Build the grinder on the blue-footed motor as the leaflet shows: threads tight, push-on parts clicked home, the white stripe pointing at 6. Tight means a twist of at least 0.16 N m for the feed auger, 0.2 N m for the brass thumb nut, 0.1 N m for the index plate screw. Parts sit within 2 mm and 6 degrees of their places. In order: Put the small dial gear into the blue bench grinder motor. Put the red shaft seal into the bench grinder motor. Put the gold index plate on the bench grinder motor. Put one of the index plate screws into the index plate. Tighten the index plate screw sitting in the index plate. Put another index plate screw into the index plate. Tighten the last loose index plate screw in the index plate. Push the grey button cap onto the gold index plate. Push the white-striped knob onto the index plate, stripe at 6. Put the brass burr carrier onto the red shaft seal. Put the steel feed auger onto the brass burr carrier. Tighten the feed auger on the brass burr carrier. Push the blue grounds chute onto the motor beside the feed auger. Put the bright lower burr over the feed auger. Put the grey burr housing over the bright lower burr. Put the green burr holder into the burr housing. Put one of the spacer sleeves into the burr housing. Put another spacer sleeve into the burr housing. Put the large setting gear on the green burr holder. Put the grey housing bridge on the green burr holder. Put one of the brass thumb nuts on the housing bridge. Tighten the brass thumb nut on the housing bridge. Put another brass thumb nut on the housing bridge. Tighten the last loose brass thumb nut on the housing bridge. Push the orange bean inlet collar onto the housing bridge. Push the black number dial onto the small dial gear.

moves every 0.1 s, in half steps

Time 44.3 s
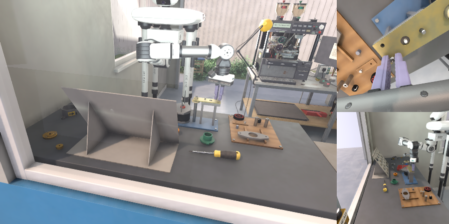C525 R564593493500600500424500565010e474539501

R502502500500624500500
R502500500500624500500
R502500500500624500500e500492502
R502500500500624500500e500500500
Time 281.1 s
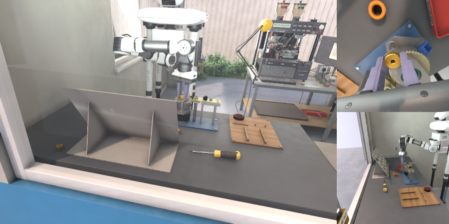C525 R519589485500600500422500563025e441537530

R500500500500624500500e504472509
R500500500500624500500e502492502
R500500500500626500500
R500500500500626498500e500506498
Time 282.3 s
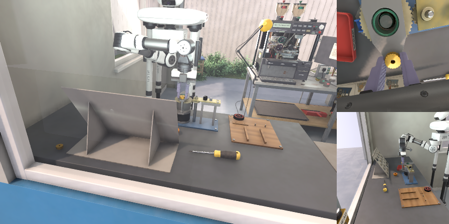C525 R519589485500600500596500471025e441533532

R502500502500624500500e500504498
R502500502500624498500
R502500502500626498500e498506498
R502500502500626498500e498502500
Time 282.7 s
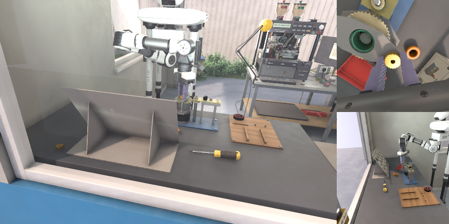C525 R519589485499600500538500408025e442533532

R502500500500616498500
R502500500500576498500
hold
R502500500500506498500
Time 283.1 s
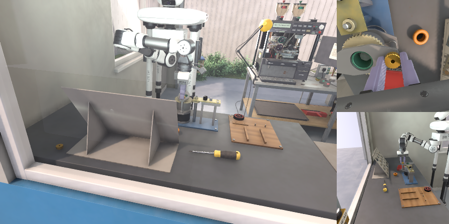C525 R519589485499600500484500401025e442530532

hold
hold
R502500500500488500510
R502500500500470500507
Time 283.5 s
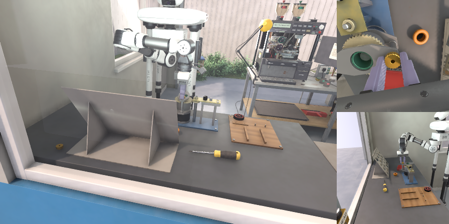C525 R519589485499600500485500401025e442530532

R502500500500432498500
R502500500500398498500
R502500500500378500500e493546485
R500500500500376500500
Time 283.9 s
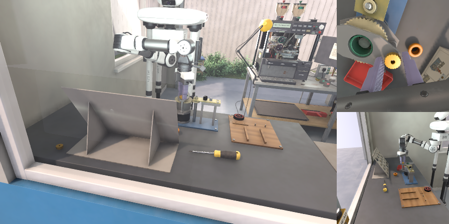C525 R519589485500600500535500406032e441536530

R500502500500376500500
R500502500500378500500
R500500500500378500500
R500500500500378500500
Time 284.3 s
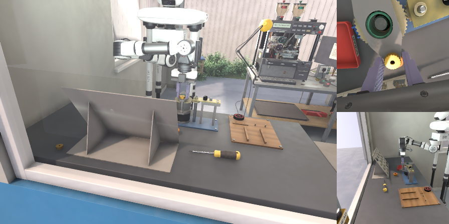C525 R519589485500600500597500477032e441543528

R498500500500376500500e498504500
R500500500498376500500
R500500500498376500500
R500500500500376500500e498496502
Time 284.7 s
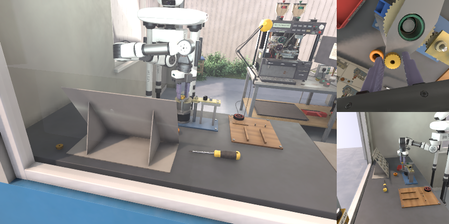C525 R519589485500600500580500560032e441546527

R500500500500378500500
R500498500500378500500e500498500
R500500500500378500500e500494502
R500502500500378500500
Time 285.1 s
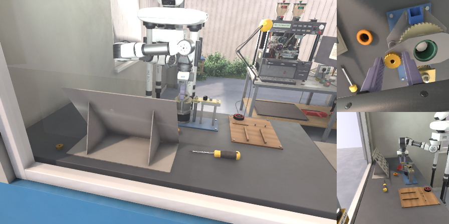C525 R519589485500600500517500599032e441545528

R500500500500376500500e500500500
R500500500500376500500e498494502
R500500500500378500500
R500500500500378500500e500508498
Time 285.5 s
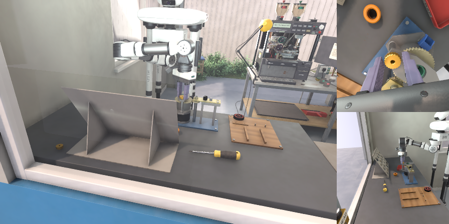C525 R519589485500600500428500570032e441545528

R500500500500376500500e500494502
R500500500500376500500
R500500500500376500500e500500500
R500500500500378500477e498494502
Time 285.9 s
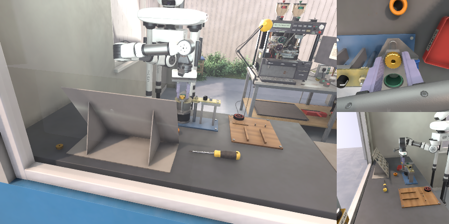C525 R519589485500600500401500490032e441545528

R500500500498378500500
R500500500498384500500
R500500500500424500500
hold
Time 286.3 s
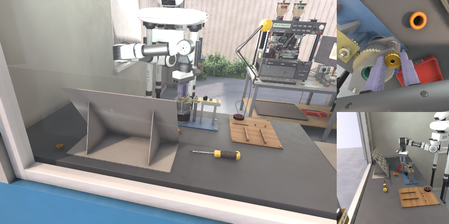C525 R519589485500600500434500425025e441547527

hold
R502500500500500500500
hold
hold
R502500500500550500500
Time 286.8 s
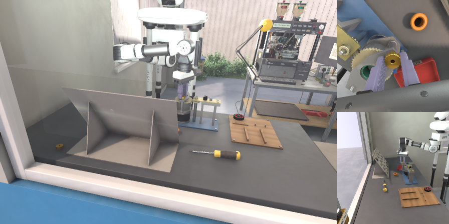C525 R519589485500600500434500425025e441547527

R502500500500598500500
R502500500500624500500
R502500500500626500500
R502500500500626500500
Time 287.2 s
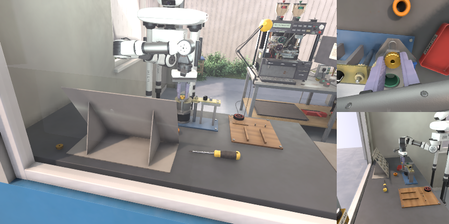C525 R519589485500600500400500500025e441542529

R500500500500626500500e503458514
R500500500500626500500
R500500500500626500500
R500500500500626500500e501488504
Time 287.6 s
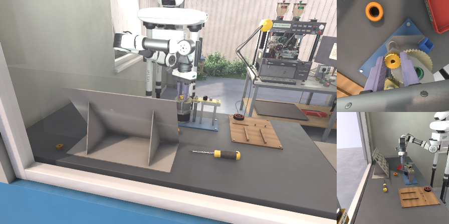C525 R519589485500600500437500578025e442534531

R500500500500626500500
R500500500500626500500e500504498
R500500500500626500500e500502500
R500500500500626500500e498504500
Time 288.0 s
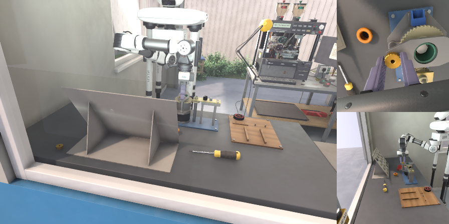C525 R519589485500600500520500598025e442534531

R500500500500626500500e500500500
R500500500500624500500e500494502
R500500500500624500500e498506498
R500500502500626500500
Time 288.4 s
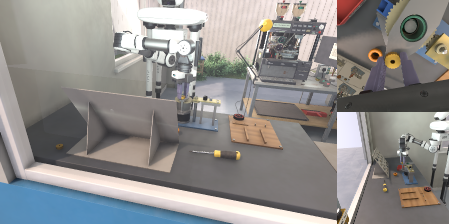C525 R519589485500600500589500547025e442533531

R500500502500626500500e496504501
R500500502500626498500e498498502
R500500502500626498500e500506498
R500500502500626500500e500500500
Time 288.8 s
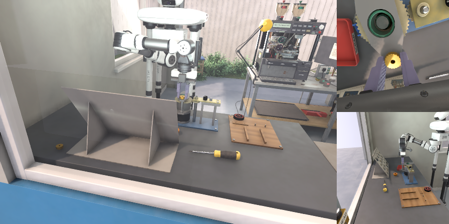C525 R519589485500600500592500460025e442533532

R502500502500624500500e500500500
R502500502500624498500e500502500
R502500502500626498500
R502500502500626498500
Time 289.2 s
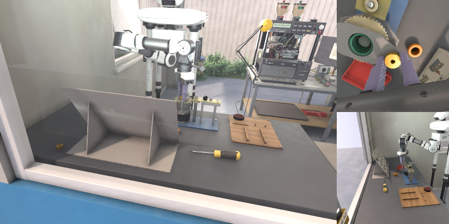C525 R519589485500600500528500404025e442532532

R502500500500618498500e506468511
R502500500500576498500
R502500500500532500500
hold
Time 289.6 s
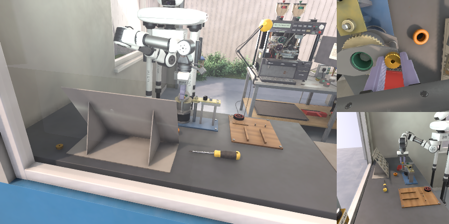C525 R519589485499600500482500402025e443527533

hold
R500500500500500500500
hold
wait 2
R502500500500486498510
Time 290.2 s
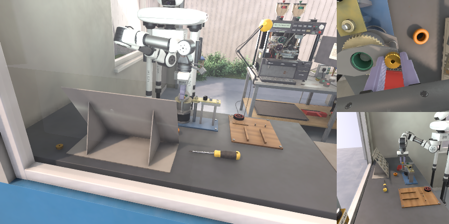C525 R519589485499600500483500402025e443527534

R502500500500468498507
R502500500500434500500
R502500500500400500500
R502500500500380500500
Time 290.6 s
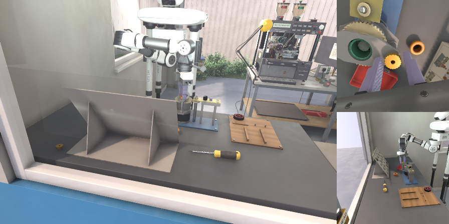C525 R519589485500600500535500406033e442531532

R500502500500376500500e493546485
R500502500500378500500
R500500500500378500500
R500500500500378500500
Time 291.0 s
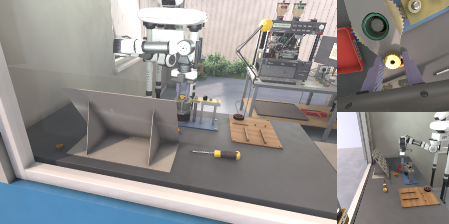C525 R519589485500600500594500466032e441540529

R500500500500378500500
R498500500500378500500
R500500500498376500500e499514496
R500500500498376500500e500500500
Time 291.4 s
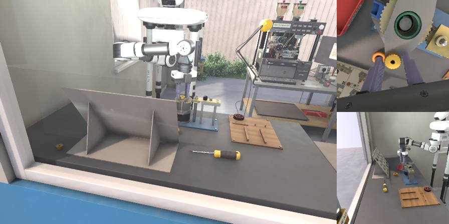C525 R519589485500600500592500540032e441545528

R500500500500376500500
R500500500500378500500e502498500
R500502500500378500500e500494502
R500500500500378500500
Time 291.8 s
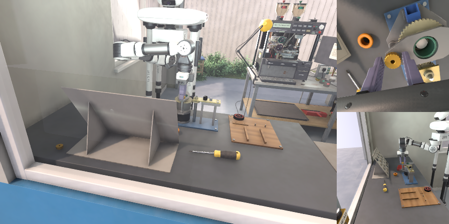C525 R519589485500600500518500598032e441544528

R500500500500378500500e502504498
R500500500500376500500e498494502
R500500500500376500500
R500500500500378500500e498496502
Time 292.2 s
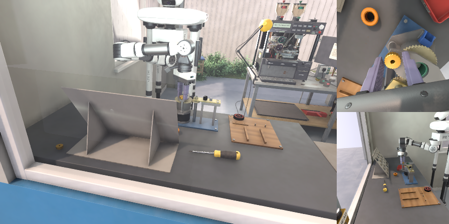C525 R519589485500600500437500577032e441545528

R500500500500378500500e498496502
R500500500500378500500
R500500500500376500500e502504498
R500500500500376500500e500494502
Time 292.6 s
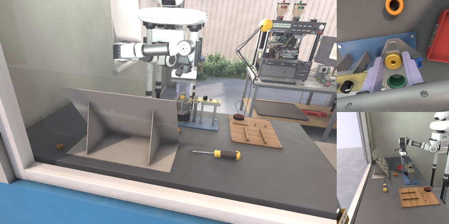C525 R519589485500600500401500513032e441546528

R500498500500378500477
R500500500500378500500
R500502498500386500500
R500502500500424500500
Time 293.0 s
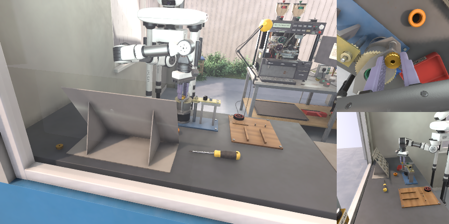C525 R519589485500600500430500429026e441548527

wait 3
R500502500500500500500
hold
hold
R500502500500550500500
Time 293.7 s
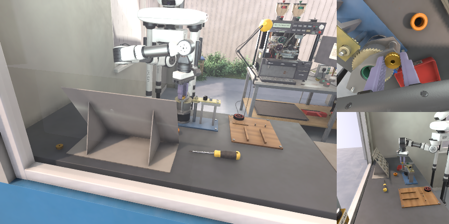C525 R519589485500600500433500426026e441549527

R500502500500598500500
R500502500500624500500
R500502500500626500500
R500502500500626500500
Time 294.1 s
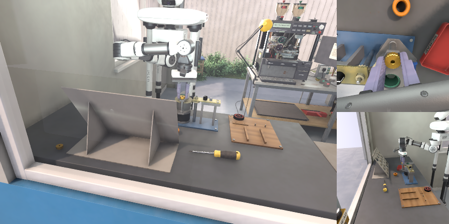C525 R519589485500600500400500502026e441544528

R500502500500626500500
R500502500500624500500
R500502500500624500500
R500502500500626500500e507456513
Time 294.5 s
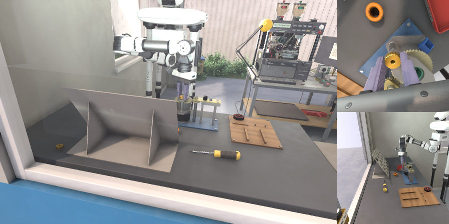C525 R519589485500600500429500571026e441537530

R502502500500626500500e503474507
R502502500500626500500e502490502
R502502500500624500500e500494502
R502502500500624500500e500504498
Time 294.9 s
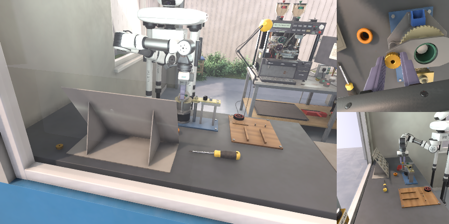C525 R519589485500600500521500598026e442533532

R502502500500624498500
R502502500500626498500e498508498
R502502500500626498500
R502502500502626500500e499508496
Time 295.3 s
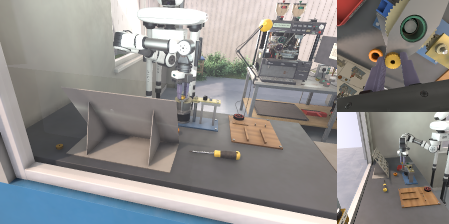C525 R519589485500600500589500546026e442533532

R502502500502624498500e500504498
R502502500500624498500e500506498
R500502500500626498500e498500502
R500502500500626500500e498508498
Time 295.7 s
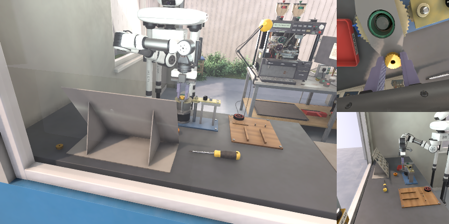C525 R519589485500600500592500460026e442533532

R500502500500626500500e499510496
R502502500500624500500e500500500
R500502500500624500500e500504498
R500502500500626498500
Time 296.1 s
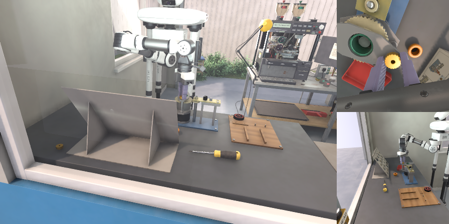C525 R519589485500600500528500404026e442533531

R500502500500618498500e501480508
R500502500500576500500
R500502500500530500500
R500500500500506500500
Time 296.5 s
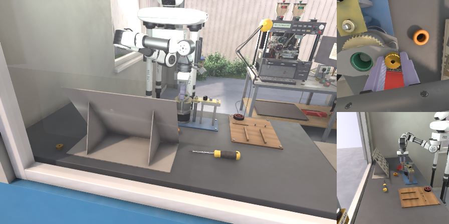C525 R519589485500600500483500401026e442530533

hold
hold
R500500500500488500510
R500502500500470500506
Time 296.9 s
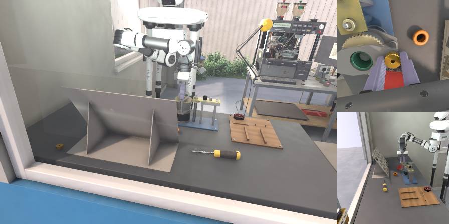C525 R519589485500600500488500401026e442530533

R500502500500434500500
R500502500500400500500
R500502500500382500500e495542487
R500500500500378500500
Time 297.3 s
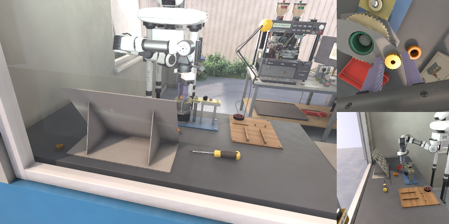C525 R519589485500600500554500416032e441536531

R500500500500378500500
R500500500498378500500
R500500500498378500500
R500500500500378500500e502536487
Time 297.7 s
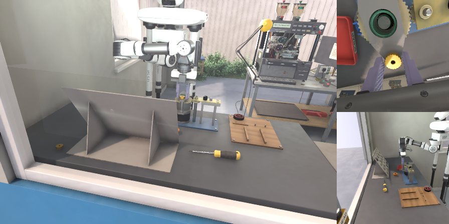C525 R519589485500600500599500486032e441543529

R500500500500378500500e501512496
R500500500500378500500e500498500
R500500500498378500500
R500500500500378500500e498502500
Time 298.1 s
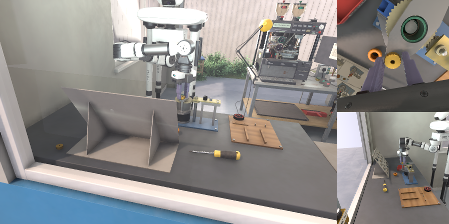C525 R519589485500600500575500566032e441545528

R500502500500378500500e500494502
R500498500500378500500
R500500500500378500500e500498500
R500500498500378500500e500492502
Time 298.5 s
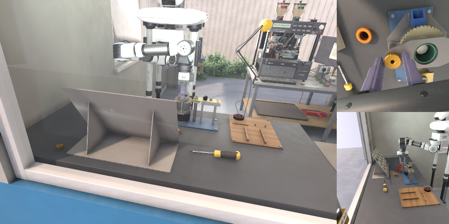C525 R519589485500600500499500600032e441545528

R500500500500378500500
R500500500500378500500e498504500
R500500500500378500500e502496500
R500500500500378500500
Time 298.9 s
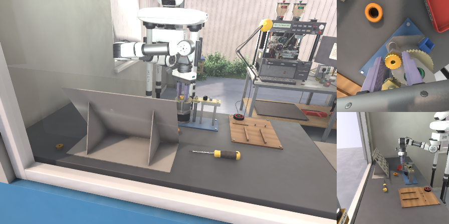C525 R519589485500600500423500564032e441545528

R500500500500378500500e500508498
R500502500500378500478e498496502
R500500500500378500500
R500500502500386500500
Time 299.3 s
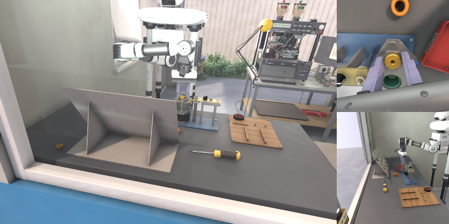C525 R519589485500600500401500484026e441546528

R500500500500426500500
R500500500500470500500
hold
hold
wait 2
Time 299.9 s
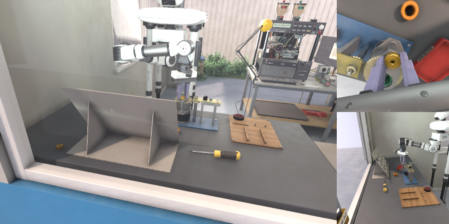C525 R519589485500600500407500462025e441548527

R500500500500544500500
R500500500500588500500
R500500500500610500500
R500500500500612500500
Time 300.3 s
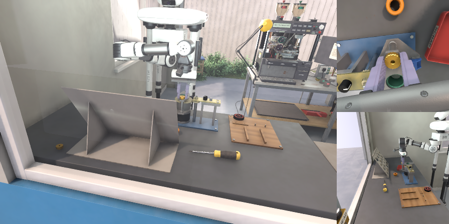C525 R519589485500600500402500520025e441545528

R500500500500612500500
R500500500500612500500
R500500500500612500500
R500500500500612500500
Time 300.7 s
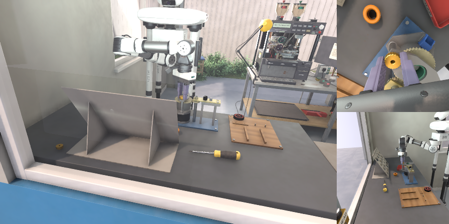C525 R519589485500600500445500584025e441538530

R500500500500612500500e505458513
R500500500500612500500e503478507
R500500500500612500500e500496502
R500500500500612500500
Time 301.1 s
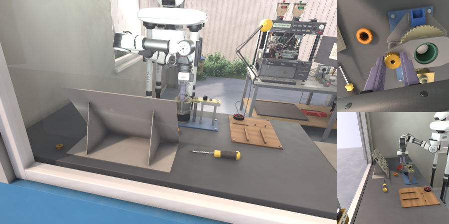C525 R519589485500600500511500599025e442534531

R500500500500612500500e500500500
R500500500500612500500e502502498
R500500500500612500500e496508499
R500500500500612498500e498502500
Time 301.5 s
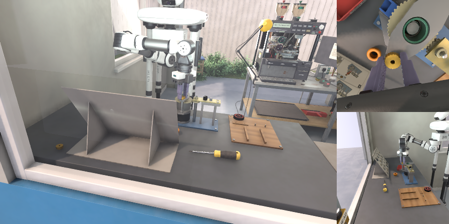C525 R519589485500600500584500554025e442533531

R500500500500612498500
R500500500500612500500e498502500
R500500500500612500500e500504498
R500500500500612500500e499510496
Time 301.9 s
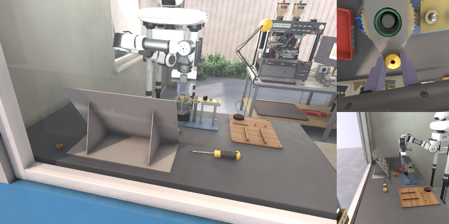C525 R519589485500600500598500478025e441533531

R500500500500612498500e502504498
R500500500500612498500
R500500500500612498500e500502500
R500500500500606498500e502504498
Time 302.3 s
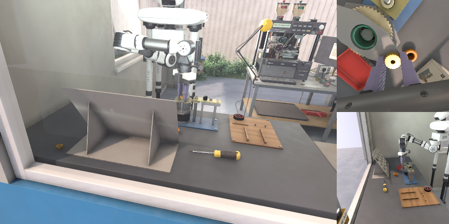C525 R519589485500600500554500416025e442533532

R502500500500570498500
R502500500500530500500
R500500500500488500500
hold
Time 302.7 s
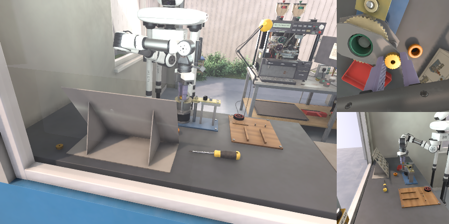C525 R519589485500600500541500409025e442533532

hold
hold
hold
R500500500500534500500
R500500500500572500500
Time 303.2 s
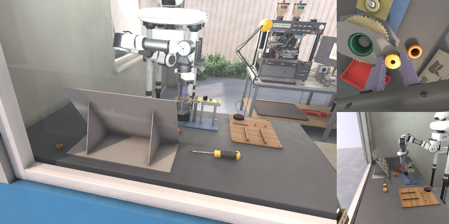C525 R519589485500600500541500409025e442533532

R500500500500594500500
R500498500500592500510
R500498500500562500507
hold
